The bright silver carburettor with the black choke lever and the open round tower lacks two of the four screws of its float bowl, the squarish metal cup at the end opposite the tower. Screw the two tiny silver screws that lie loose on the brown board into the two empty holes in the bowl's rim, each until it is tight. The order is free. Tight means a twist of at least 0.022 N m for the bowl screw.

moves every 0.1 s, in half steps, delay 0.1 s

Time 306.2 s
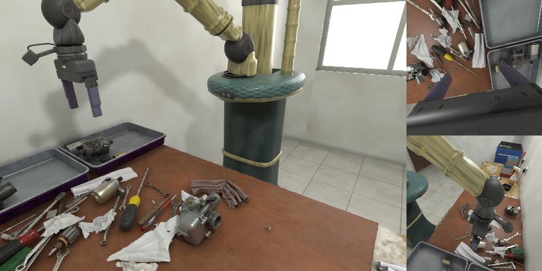C524 R421549402500600500421500561110e468460457

hold
R500502500
R500512500e500514500
R500526500e500528500
R500538500e500538500
R500546500e499542498
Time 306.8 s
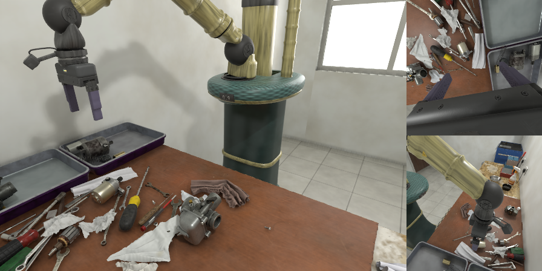C524 R421551402500600500421500561110e468463457

R501550502e499544498
R500546500e500542500
R500540500e500542500
R500538500e501540502
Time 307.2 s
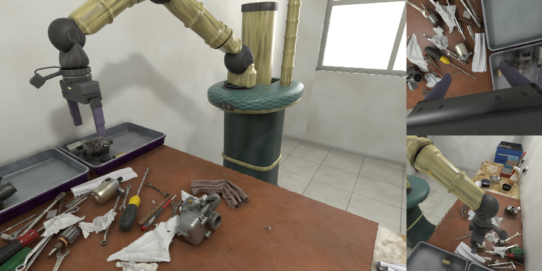C524 R421563402500600500421500561110e468472456

R500540500e500540500
R500540500e500540500
R500540500e500540500
R501538502e501540502
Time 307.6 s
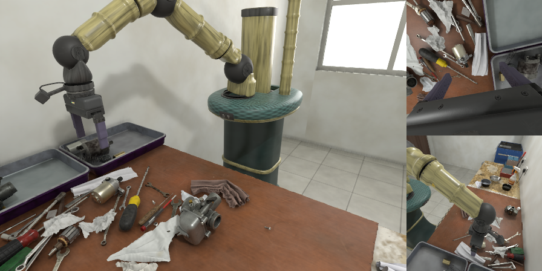C524 R421572402500600500421500561110e468481456

R501538502e501540502
R500540500e500542500
R500540500e500542500
R500538500e500542500
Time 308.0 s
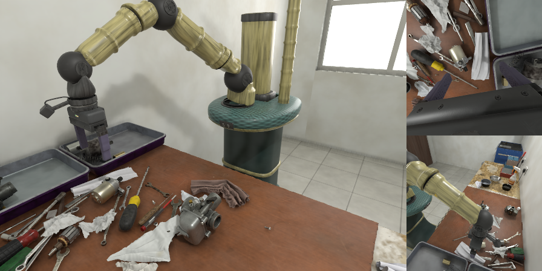C524 R421581402500600500421500561110e468490456

R500532500e503538501
R500520500e503528501
hold
hold
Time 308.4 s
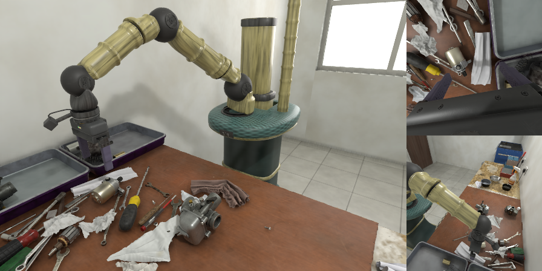C524 R421588402500600500421500561110e468498457

hold
hold
R500502500
R504502498
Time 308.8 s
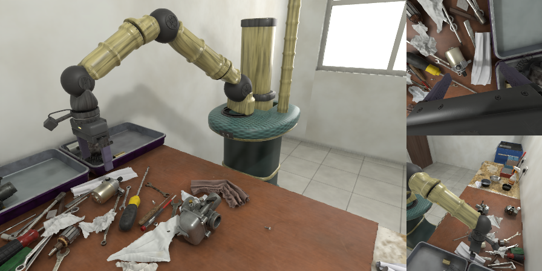C524 R421588402500600500421500561110e468499457

R523500489498500501500
R545500478496500502500
R568498465495500504500
R582498458495500504500
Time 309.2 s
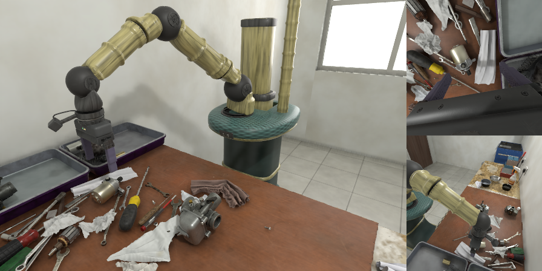C524 R426588400500600499421500561110e471496456

R589498455495500504500
R590500456495500504500
R592500456493500503500
R593498453493500503500
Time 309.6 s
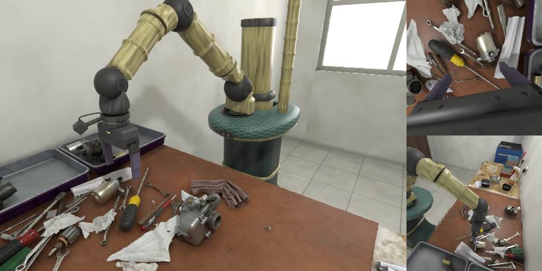C524 R445588390496600496421499561110e482490452

R591498454495500503500
R593500453495500504500
R593498453494500505500
R592498456493500503500
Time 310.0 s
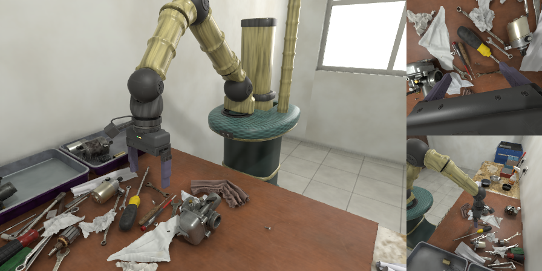C524 R465588380493599491421500562110e493486446

R590498456495500503500e545496478
R587498456495500504500e544498476
R582498458495498504500e545500478
R571500463495498503500
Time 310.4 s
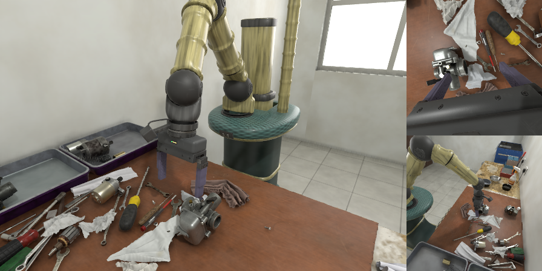C524 R482588371490599487421500562110e504485441

R555500471495500503500
R541498480
R522498490
hold
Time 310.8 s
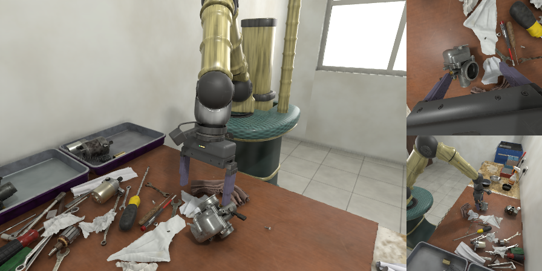C524 R498588364487598484421500561110e512485438

hold
hold
R498500501
R495500503
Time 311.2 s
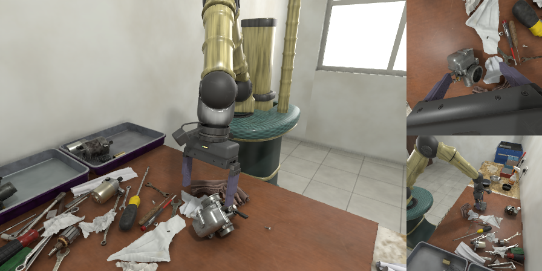C524 R499588363487598484421500561110e512485437

R492500506
R488500508
R486498507
R484500508
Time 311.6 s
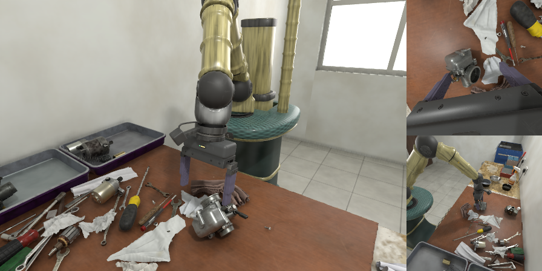C524 R497588364487598484421500561110e511485438

R485500510
R483502511
R482502509
R483502511
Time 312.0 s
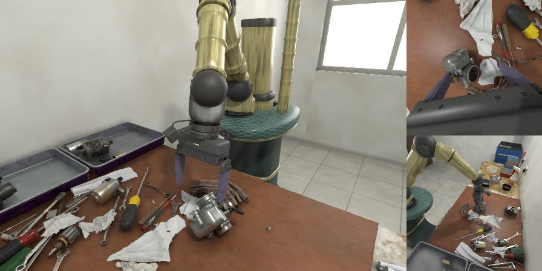C524 R494587366488598483421501561110e509484439

R483502511
R482500509
R482498509
R485498510
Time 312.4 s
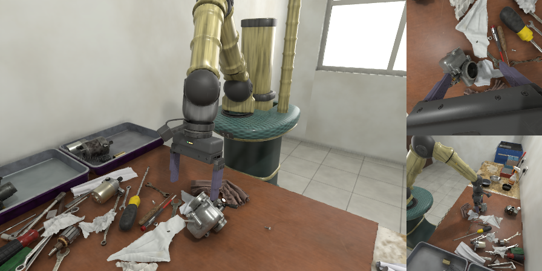C524 R490587368488598483421501561110e508484441

R488492508
R491486504
R495480503
R498476501
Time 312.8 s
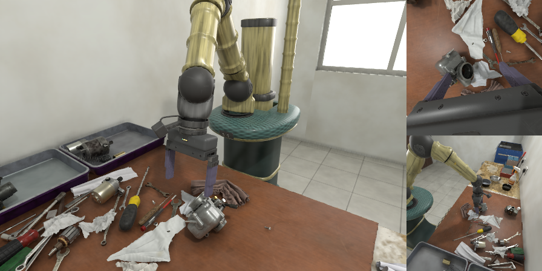C524 R487586370487598484421500561110e507483442

R500474500
R498478501
R498488501
hold
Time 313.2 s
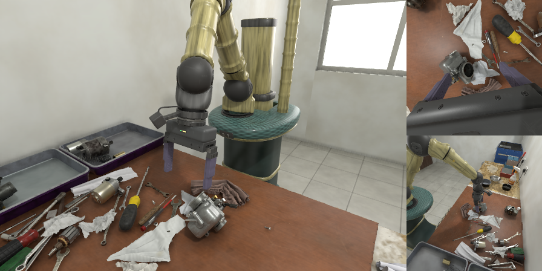C524 R487581370487598484421500561110e507481445

hold
R515500490516502506494
R532502483532504511500
R539504475542506513500
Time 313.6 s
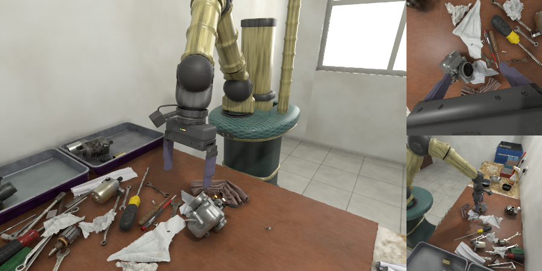C524 R488580369486598488421496562107e509482443

R538500477545506516500
R540498476545506516500
R541500476544506517500
R536500478540506514500
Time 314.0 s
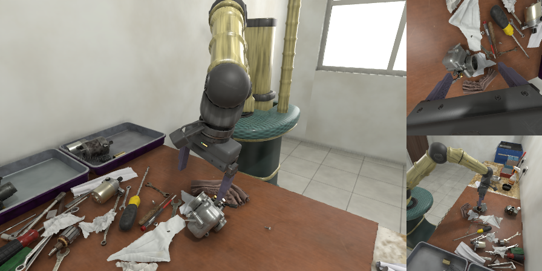C524 R497580364475595521426468559104e517497425

R529500482535504512500
R526506485530504512500
R519526489527504509500
R510542493519502507500
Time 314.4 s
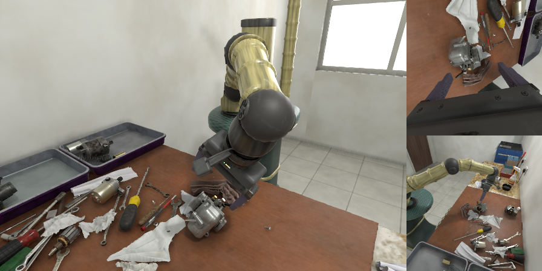C524 R504580359468582546433445550104e526519410

R500542500
R495534503503500501500
R495528503
R496522500
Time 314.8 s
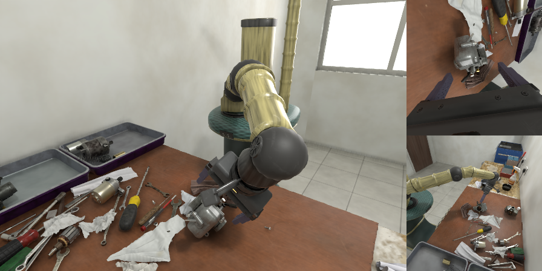C524 R505589359466577554435439545104e528532405

hold
hold
hold
R495514507500500500493
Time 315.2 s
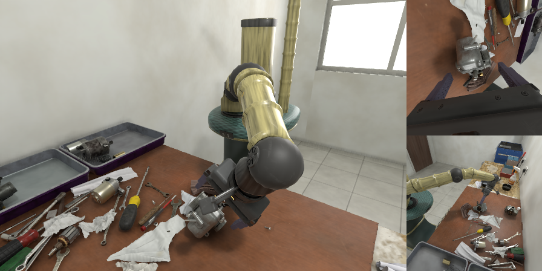C524 R504591359466577554435439545104e527533405

R487526515
R486526518
R489522514
R492518511
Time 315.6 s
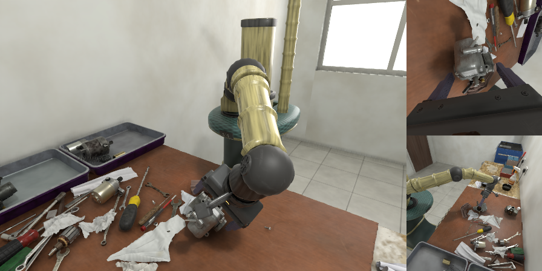C524 R502596362466577554435439545097e526530405

R493514508
R495510504
R495508504
hold
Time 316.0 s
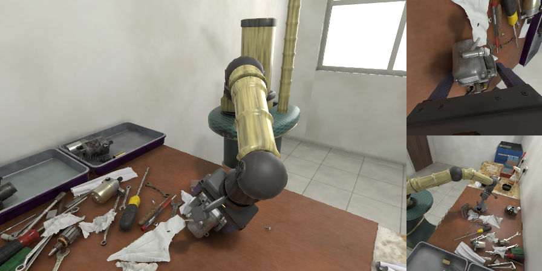C524 R500599363466577554435439545097e525529406

hold
R500500500498500501473
hold
R502500499
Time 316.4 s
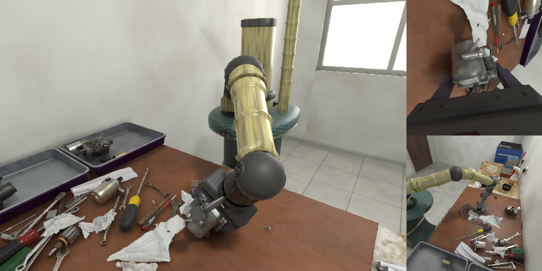C524 R500600363465577554435439546088e524529406

hold
R502500499499500498500
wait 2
R502488499496500495500
R502478499491498491500
R502470499481492483500
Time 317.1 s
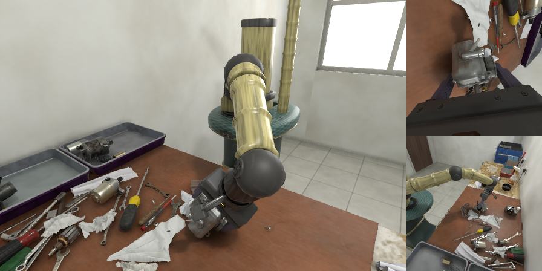C524 R500599363467579552433442546088e524528406

R505470497470486479500e467404547
R510468493464482480500
R510474493462480481500
R513480494463478483500
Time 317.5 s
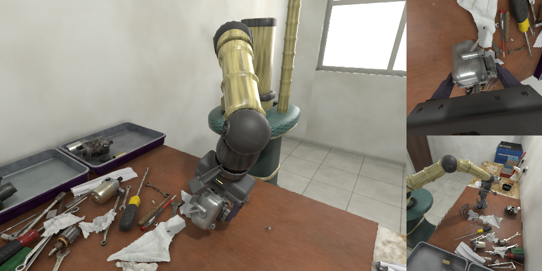C524 R502594362476593529420464549088e518509415

R512482492462478485500
R512482492458478487500
R512484492458478491500
R514486491457478494500
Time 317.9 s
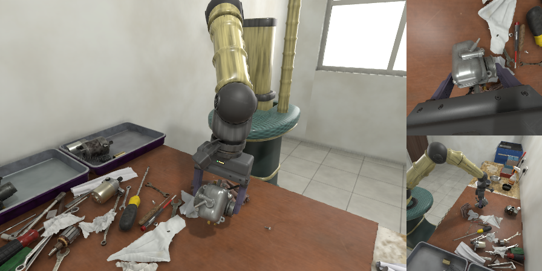C524 R504591361484599496410488541088e514493428

R515490490458480496500
R514492491458480500500
R511492490458480505500
R512494492462484505500
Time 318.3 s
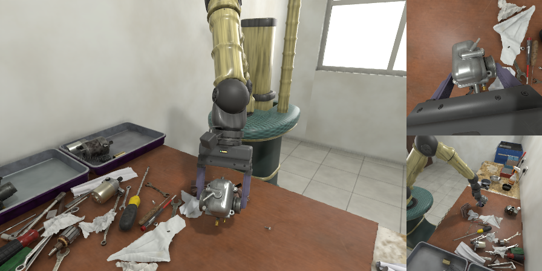C524 R507590358489592463404500528088e514484438

R513498494467486505500
R513500496470488506500
R513500496464486508500e594510479
R513500494460486508500
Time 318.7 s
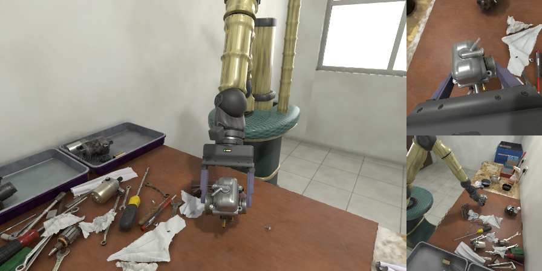C524 R510591357491579440402502517088e527481439

R507506492460486508500
R505510493465488506500
R503512496479492503500
R502512499
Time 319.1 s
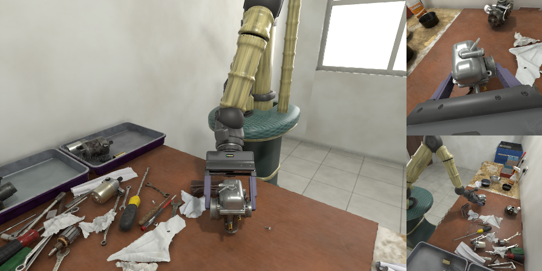C524 R512593356494560420400500507088e539487432

R501506502497500499500
R501500502
hold
hold
hold
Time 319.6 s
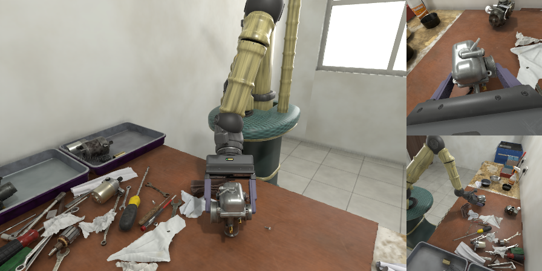C524 R512595356495559419400500507088e539490429

hold
hold
R501494502
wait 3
R500498500
R500500500
R500502500
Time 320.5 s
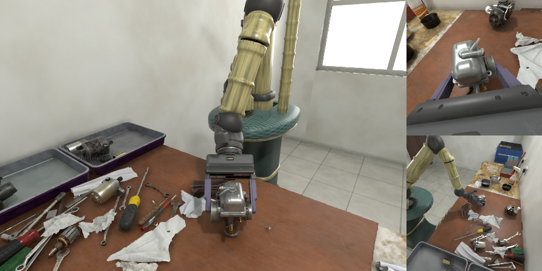C524 R512594356495559419400500507088e539490429

R501502502
R501502502
R501502502
hold
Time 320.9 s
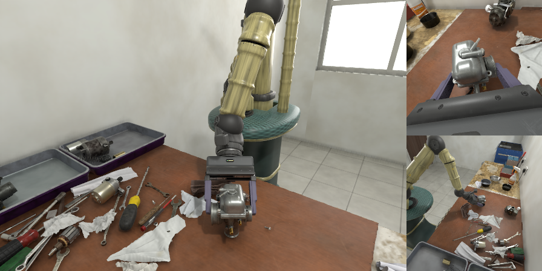C524 R512596356495559419400500507088e539491428

R499500503
R499502503
R500504500
R500500500500500500522
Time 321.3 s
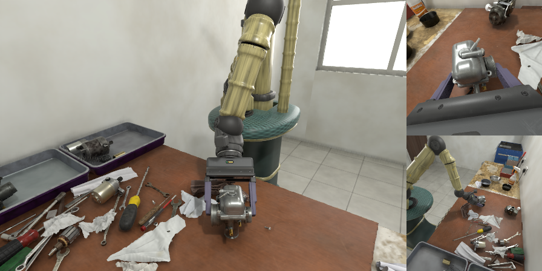C524 R512596356495559419400500507088e539491428

hold
hold
hold
hold
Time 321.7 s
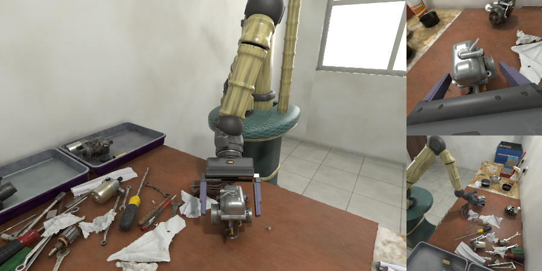C524 R512596356495559419400500507110e539491428

hold
R501484521
R502470541
R505458556
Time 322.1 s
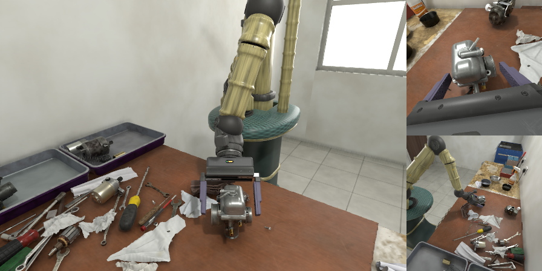C524 R512596356495559419400500507110e539490429

R505458556
R504472536
hold
hold
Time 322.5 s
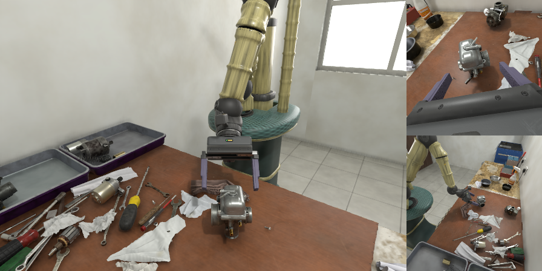C524 R513587368495559419400500507110e539481438

R500500500
R499494503500500500460
R495474509500500500460
R490452516501502497460
